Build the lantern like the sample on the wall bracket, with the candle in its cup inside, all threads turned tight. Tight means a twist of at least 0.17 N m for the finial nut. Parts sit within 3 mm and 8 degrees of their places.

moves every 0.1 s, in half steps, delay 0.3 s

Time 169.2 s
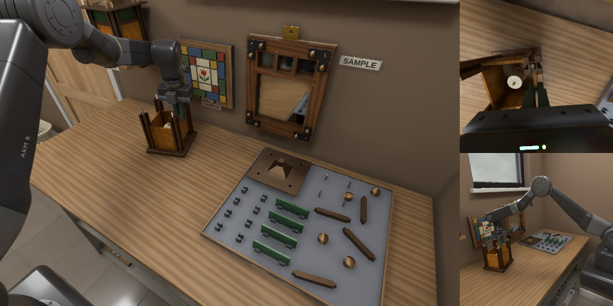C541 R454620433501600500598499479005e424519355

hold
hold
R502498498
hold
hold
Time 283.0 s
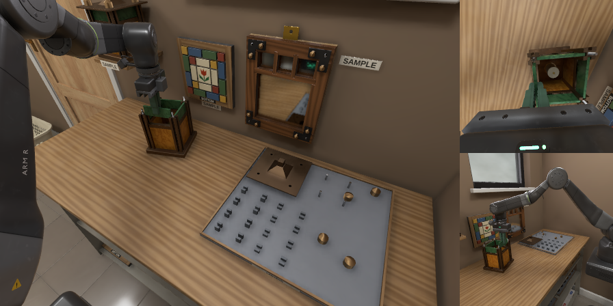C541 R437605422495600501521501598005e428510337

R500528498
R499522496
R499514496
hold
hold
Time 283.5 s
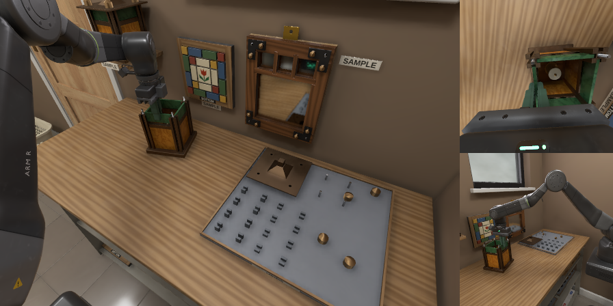C541 R437612422500600499521501598005e426513339

hold
R502498498500500500511
hold
hold
hold
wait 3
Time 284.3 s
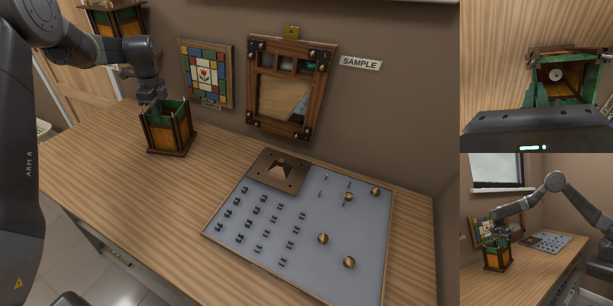C541 R437613422500600499521501598005e426514340

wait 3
R500480498
R501460496502500500517
R509438494502502500500
R522432489
R557450480500506500500
R592480469500510500500
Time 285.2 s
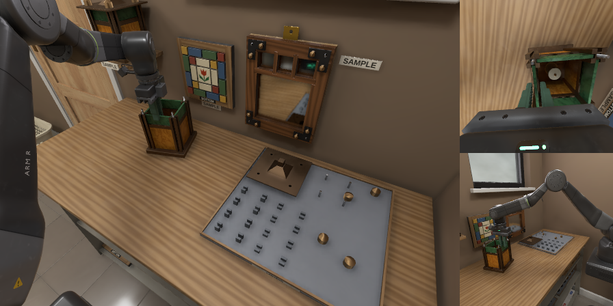C541 R437611423500600499521501598016e426512338

R615506462500510500500
R623520460500510500500
R626528458500512500500
R628528457500514500500
R628530457500514498500
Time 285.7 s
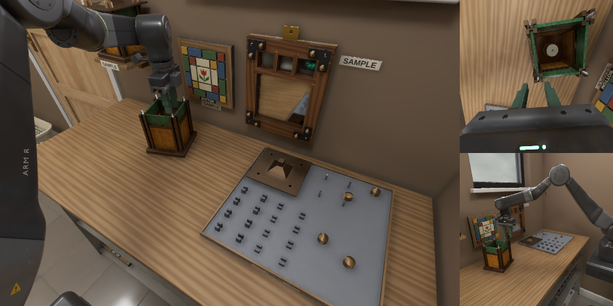C541 R455601417500600500527500596033e435506333

R626528460500512498500
R626530458500512500500
R626530458500514500500
R626528460500514498500
R624528460500512498500
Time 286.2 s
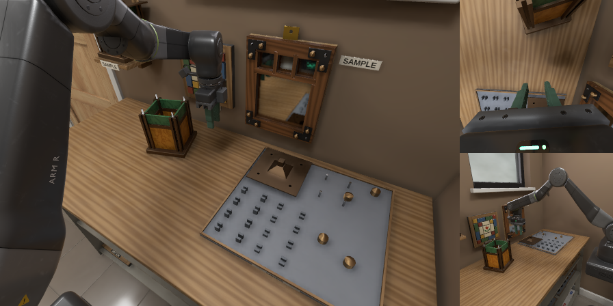C541 R489609406500600500538500593033e452508332

R624532458502510500500
R618536459502510500500
R599542467
R573546477500504498500
R540540488
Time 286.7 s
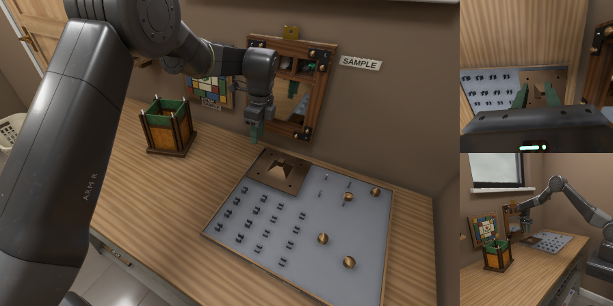C541 R523617396499600500548500588033e471516331

R515528493
R504514497
R500504498
hold
hold
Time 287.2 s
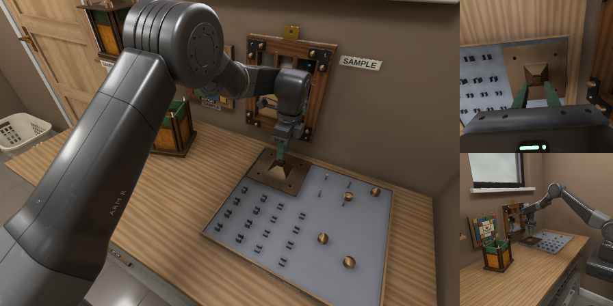C541 R540628390500600500551500586033e482525332

hold
hold
R498498500
R496498501
hold
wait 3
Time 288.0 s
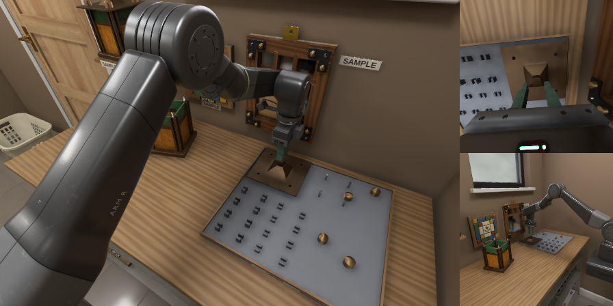C541 R540629391500600500552500586033e482526332

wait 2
R500508498
R500518500
R500532500
R498536498
R498530498
R500518498
R500510498
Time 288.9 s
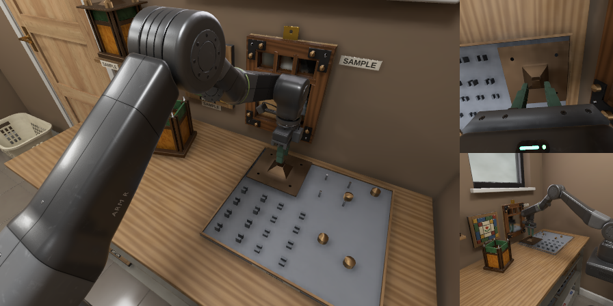C541 R540631391500600500552500586033e483528333

R498504498
R498500498
R498500498500500500467
hold
R500498500
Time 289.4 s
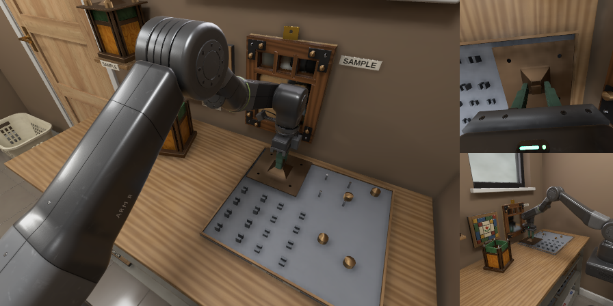C541 R540638391500600500552500586033e484530335

hold
hold
hold
hold
hold
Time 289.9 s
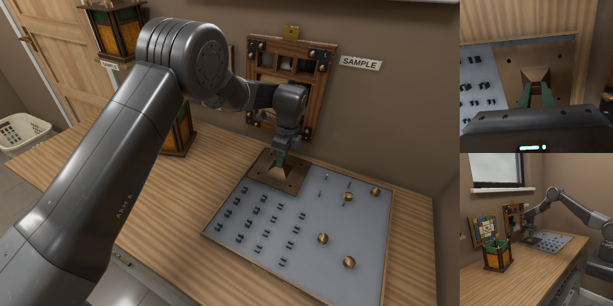C541 R540638391500600500552500586020e484531335

R500482498
R496462499500502500500
R483428506500508500500
R466404513500516500500
R440400527502526500500
R416412536502534500500
R399430543500540500500
R393440547500542500500
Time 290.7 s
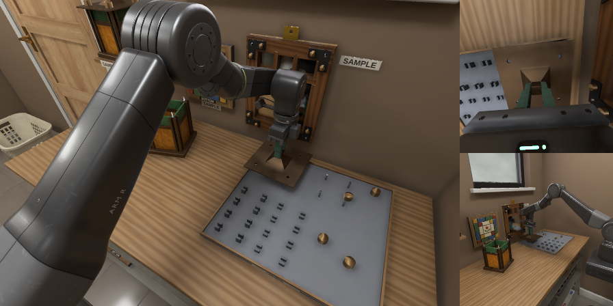C541 R537626392500600500557500582020e480523332

R391448547500542500500
R391452547500542500500
R389454547500542500500
R389452547500542500500
R389450547500542502500
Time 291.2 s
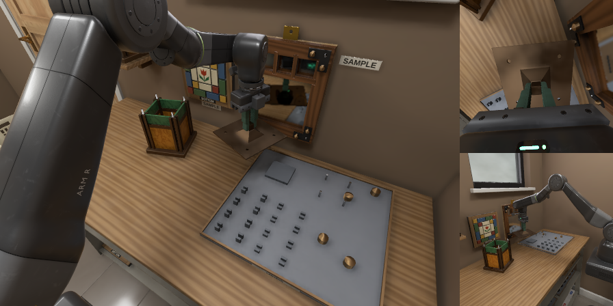C541 R514609403500600500580500560020e463512332

R392452549500542502500
R392454549500540500500
R391454547502540500500
R389454547502538500500
R391456547500536500500
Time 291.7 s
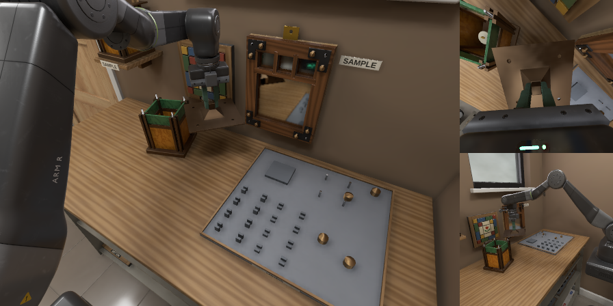C541 R484597416500600500597500524020e448510335

R393468547500532502500
R401486543502528502500
R425514532502516500500
R451536518500506500500
R479538506
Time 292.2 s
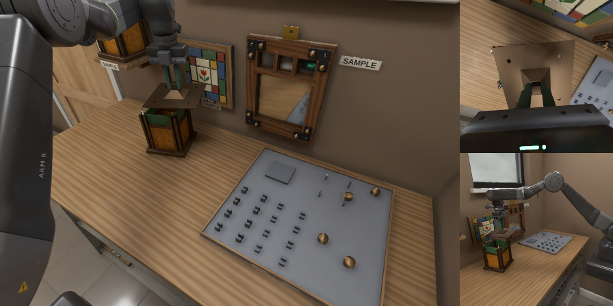C541 R452586431500600500599500486020e433515340

R496526499
R503510495
hold
hold
hold
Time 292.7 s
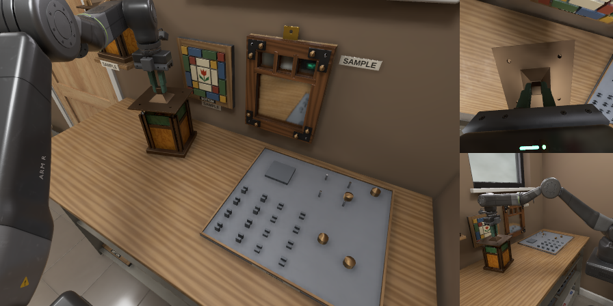C541 R440594436500600500598500478020e427521345

hold
hold
R503494495
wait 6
R499500496
R499504496
R501506496
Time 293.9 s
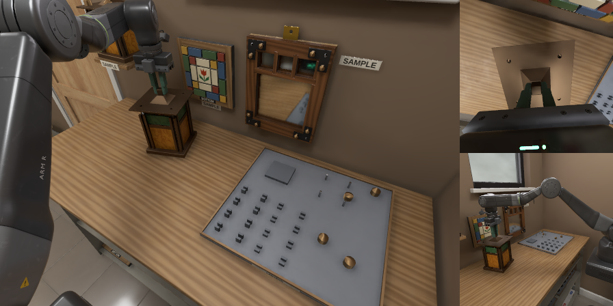C541 R440594436500600500598500478020e427521345

R501502496
R501502496
R500500498
hold
hold
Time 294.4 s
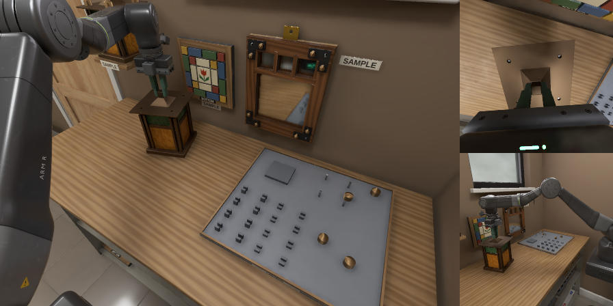C541 R440596436500600500598500478020e427521345

R501494496
hold
R501496496
R502504498
R502512498
R501512496
R501506496
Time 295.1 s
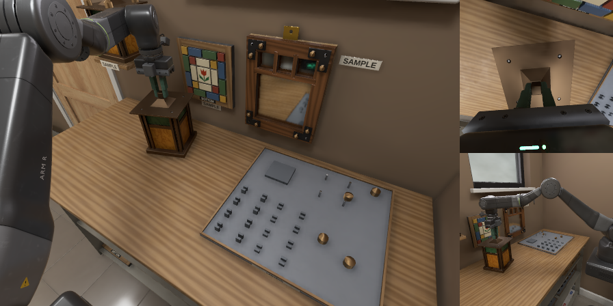C541 R440597436500600500598500478020e427521345

R499500496
hold
hold
R502498498502500500510
hold
hold
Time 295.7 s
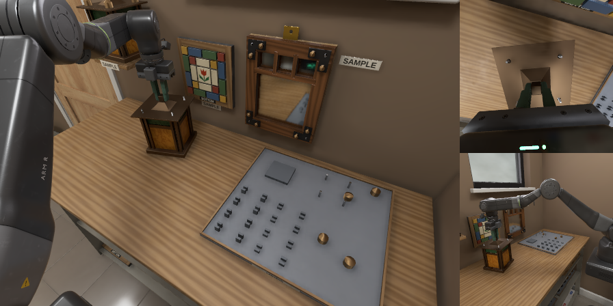C541 R440601436500600500598500478020e427522346

hold
hold
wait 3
R501482496
R501464496500500500508
R507444493
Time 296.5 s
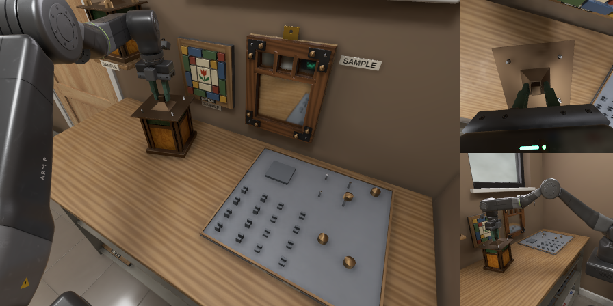C541 R440601436500600501598500478030e427522345

R520438488500498500500
R548454474500496500500
R577480458500494500500
R597506447500494500500
R607522443500494500500
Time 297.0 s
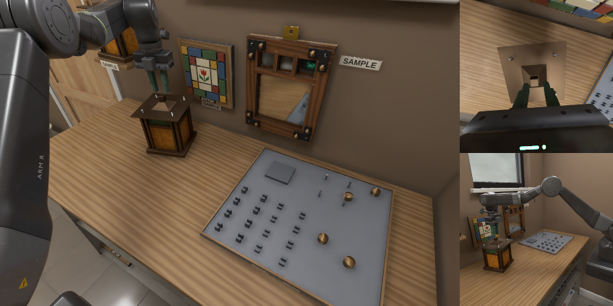C541 R442591435500600501598500479030e428518343

R610530440500492500500
R610532440500492500500
R610532440500492500500
R611532442500490500500
R610530440500490498500
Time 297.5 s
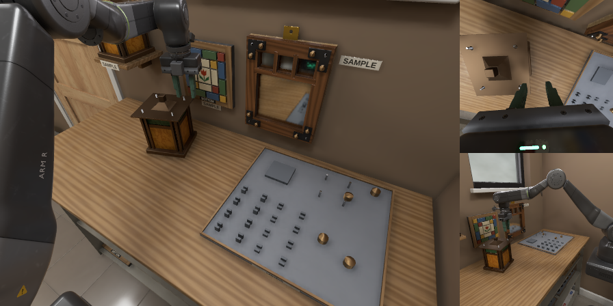C541 R467593422500600501599500485038e441509336

R608532441500490498500
R609532443500490500500
R609532443498490500500
R611532442500490498500
R609532443500490498500
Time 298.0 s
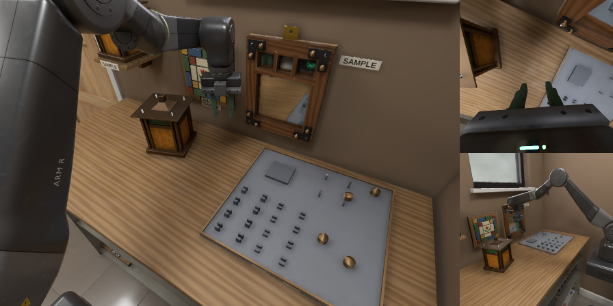C541 R496602407500600501600500494038e455507331

R608532441500492500500
R609532443500492500500
R609530443500490498500
R609532443500490498500
R609532443500492500500
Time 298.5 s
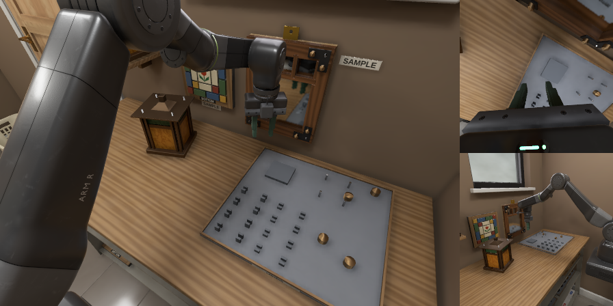C541 R526611392500600500600500503038e472512328

R608532441500492500500
R609532443500492498500
R607532443500492498500
R603536444500494500500
R597540447500494500500
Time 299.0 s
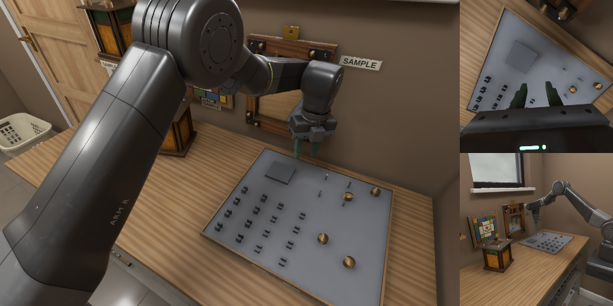C541 R556620377499600500599501511038e490522324

R579544459
R557546470502498498500
R529538484
R511526492500500498500
R500510500
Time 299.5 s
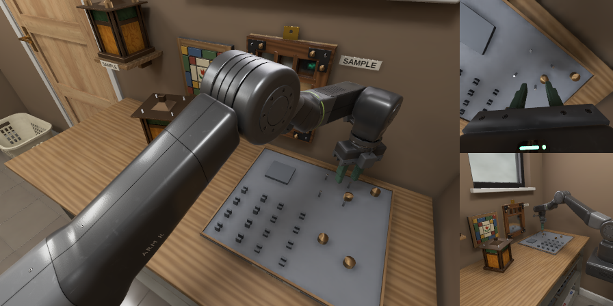C541 R583631363499600500599501517038e507540320

R498504498
hold
hold
hold
hold
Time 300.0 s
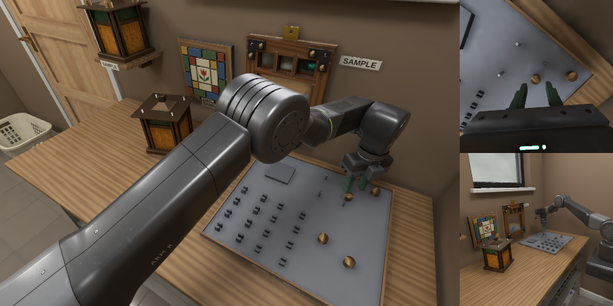C541 R587637361500600500598500517038e510546319

R494496501
R493496504
hold
hold
hold
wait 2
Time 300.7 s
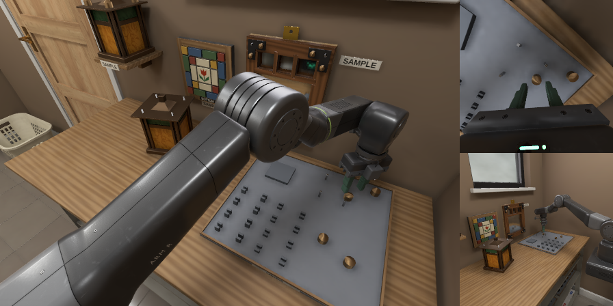C541 R587637361500600500598500517038e510546319

hold
R498502498500494500496
R498506498500488500500
R498510500500478500500
R498514500500472500500
R496526501500478500500
R496534501500488500500
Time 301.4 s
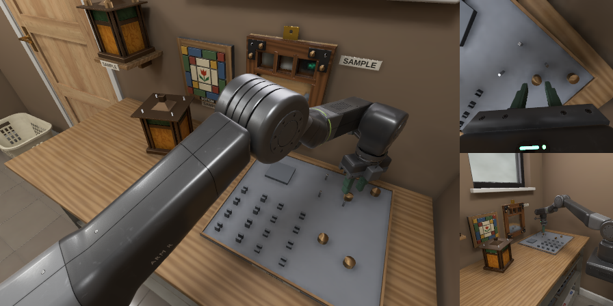C541 R587638361500600500597500523034e510546319

R498532500
R498520500
R498508498
R498504498
hold
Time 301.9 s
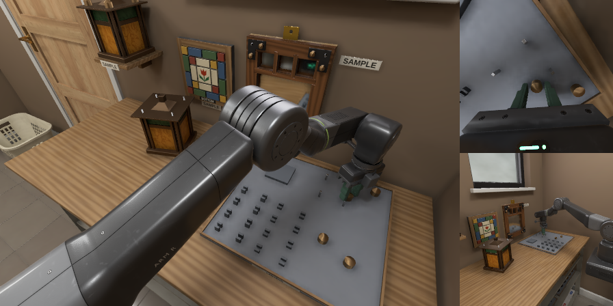C541 R587646362499600500593501536034e511551320

hold
R496496499502500498466
hold
R498498498500500500500
hold
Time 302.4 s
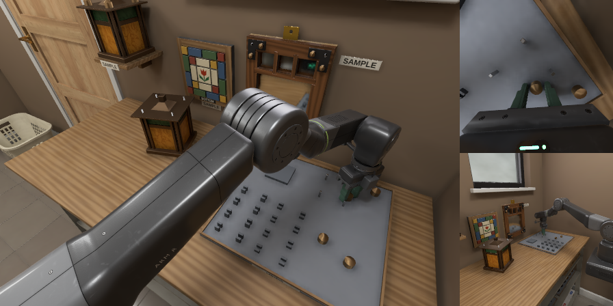C541 R587647362500600500593501536034e512552321

hold
hold
R496482501
R496462501
R488432502500496500500
R475416507500490500500
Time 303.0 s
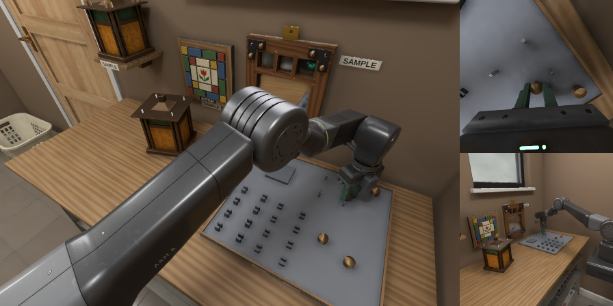C541 R587647362500600500593500536024e511552320

R441416522500478500500
R409432533500468500500
R388448542500462500500
R381460545500460500500
R379466546500458500500
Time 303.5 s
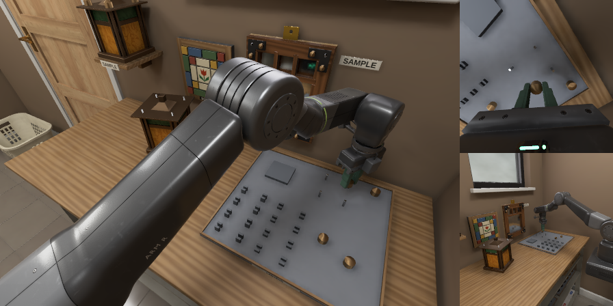C541 R581631364500600500590500544024e506538320

R379466546500456500500
R379466546500454500500
R379466546500452500500
R381466545500450500500
R381466545500448502500
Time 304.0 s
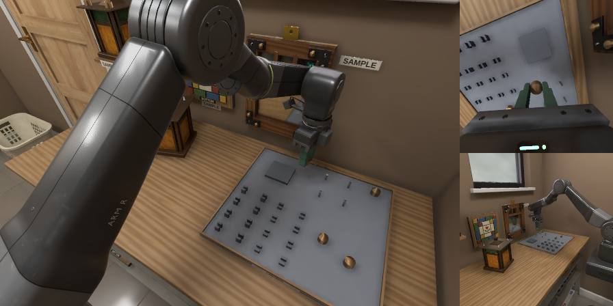C541 R553621375500600500570499571024e486518323

R379466546500448502500
R379466546500448500500
R381466545500446500500
R381466545500446500500
R381468545500448500500
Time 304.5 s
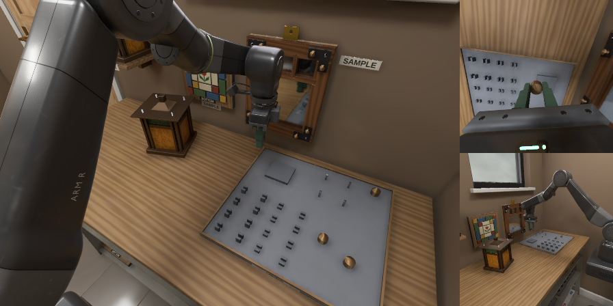C541 R518611389500600500526500597024e467506325

R381468545500448500500
R381468545500450502500
R381466545500450502500
R383466545500452500500
R382466543500456500500
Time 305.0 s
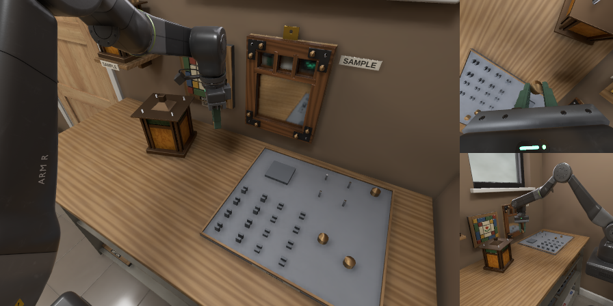C541 R486603401501600500477500597024e449501327

R383466545500458502500
R383466545500460502500
R383470545500464500500
R386476542500466500500
R401490535500474502500
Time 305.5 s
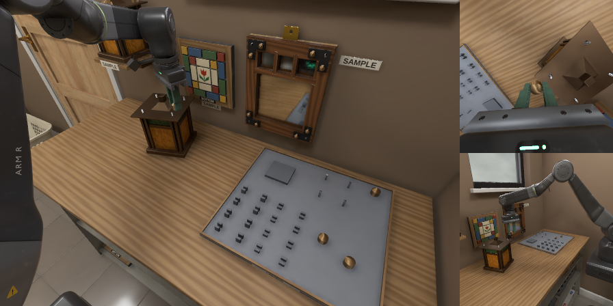C541 R453594414500600500438500578024e434502329

R424506528500484502500
R454518516500492502500
R481522506
R496512499502500500500
hold
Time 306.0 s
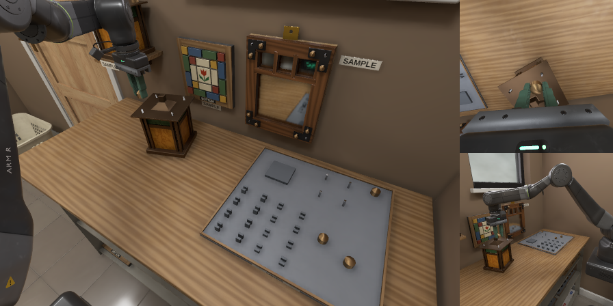C541 R427590424500600500420500560024e421508335

hold
hold
hold
hold
R503498495
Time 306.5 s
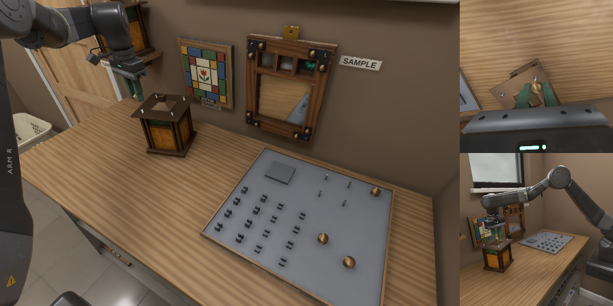C541 R423594426500600500418500558024e419510336

R505498495
hold
R504498497
hold
hold
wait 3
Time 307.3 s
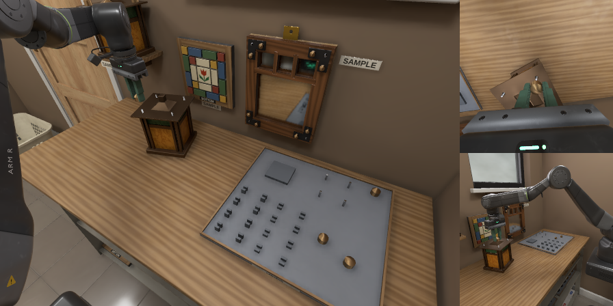C541 R424594425500600500419500558024e420510336

R501510496
R501524496
R499532496
R500530498
R500522498
R502514498
R501510496
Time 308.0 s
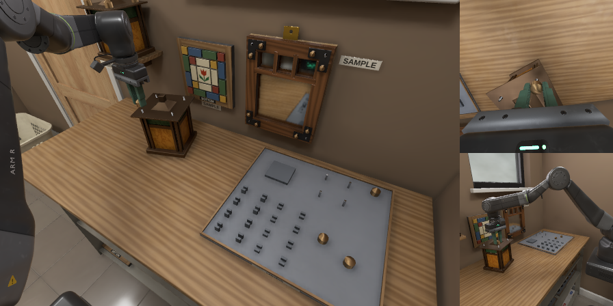C541 R424600425500600500419500558024e419511337

R501510496
R502508498
R502508498
hold
hold
